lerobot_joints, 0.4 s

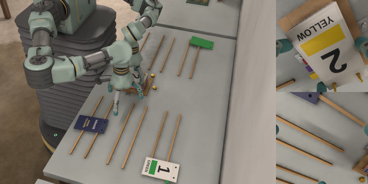R joints 95 67 -97 119 -122 105 108, 411 -341 105, 0 1 -100, -2 100 1, 137, tips 0 -77 146, 65 38 147, -66 38 147. L joints 76 -9 -83 90 -147 123 145, 387 -149 58, 0 0 -100, -1 100 0, 99, tips 0 61 146, 48 -28 146, -48 -28 147. Torso joints 269. Base. Camera 717 -1149 968, -21 69 -69, 95 30 2
{"right_j1.pos": 95.4, "right_j2.pos": 66.8, "right_j3.pos": -97.0, "right_j4.pos": 118.9, "right_j5.pos": -122.4, "right_j6.pos": 104.9, "right_j7.pos": 108.0, "right_grip.pos": 96, "right_thumb_x.pos": 0.0, "right_thumb_y.pos": -76.8, "right_thumb_z.pos": 146.3, "right_index_x.pos": 65.4, "right_index_y.pos": 38.4, "right_index_z.pos": 146.8, "right_middle_x.pos": -65.9, "right_middle_y.pos": 38.4, "right_middle_z.pos": 146.7, "left_j1.pos": 75.9, "left_j2.pos": -8.9, "left_j3.pos": -82.9, "left_j4.pos": 89.8, "left_j5.pos": -147.0, "left_j6.pos": 122.8, "left_j7.pos": 144.8, "left_grip.pos": 69, "left_thumb_x.pos": 0.0, "left_thumb_y.pos": 61.4, "left_thumb_z.pos": 146.2, "left_index_x.pos": 47.5, "left_index_y.pos": -28.5, "left_index_z.pos": 146.4, "left_middle_x.pos": -47.5, "left_middle_y.pos": -28.0, "left_middle_z.pos": 146.5, "t1.pos": 269.2, "forward.pos": 0.0, "left.pos": 0.0, "turn_left.pos": 0.0}

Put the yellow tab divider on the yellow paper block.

{"right_j1.pos": 95.4, "right_j2.pos": 66.8, "right_j3.pos": -97.0, "right_j4.pos": 118.9, "right_j5.pos": -122.4, "right_j6.pos": 104.9, "right_j7.pos": 108.0, "right_grip.pos": 96, "right_thumb_x.pos": 0.0, "right_thumb_y.pos": -77.6, "right_thumb_z.pos": 146.2, "right_index_x.pos": 65.8, "right_index_y.pos": 38.5, "right_index_z.pos": 146.7, "right_middle_x.pos": -65.8, "right_middle_y.pos": 38.6, "right_middle_z.pos": 146.6, "left_j1.pos": 77.8, "left_j2.pos": -9.0, "left_j3.pos": -81.9, "left_j4.pos": 90.5, "left_j5.pos": -145.8, "left_j6.pos": 124.3, "left_j7.pos": 144.7, "left_grip.pos": 76, "left_thumb_x.pos": 0.0, "left_thumb_y.pos": 66.6, "left_thumb_z.pos": 146.2, "left_index_x.pos": 51.5, "left_index_y.pos": -31.1, "left_index_z.pos": 146.4, "left_middle_x.pos": -52.3, "left_middle_y.pos": -30.4, "left_middle_z.pos": 146.5, "t1.pos": 269.2, "forward.pos": 0.0, "left.pos": 0.1, "turn_left.pos": 0.0}
